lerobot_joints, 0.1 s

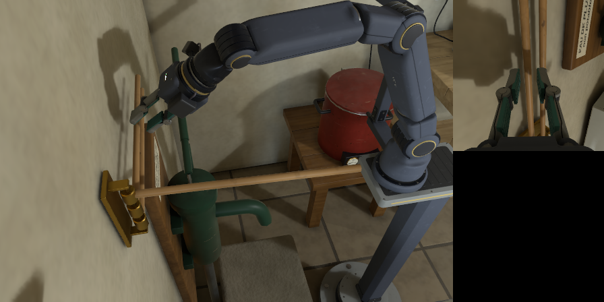R joints 1 20 15 67 -31 52 -64, 696 21 1318, 72 -19 -67, -68 1 -73, 24. Camera 600 529 1763, -6 -67 -74, -99 15 -6
{"j1.pos": 1.3, "j2.pos": 19.7, "j3.pos": 14.8, "j4.pos": 67.5, "j5.pos": -30.7, "j6.pos": 51.8, "j7.pos": -63.7, "grip.pos": 25}

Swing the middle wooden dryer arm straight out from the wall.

{"j1.pos": 1.8, "j2.pos": 21.5, "j3.pos": 14.6, "j4.pos": 67.7, "j5.pos": -31.0, "j6.pos": 48.8, "j7.pos": -64.0, "grip.pos": 25}
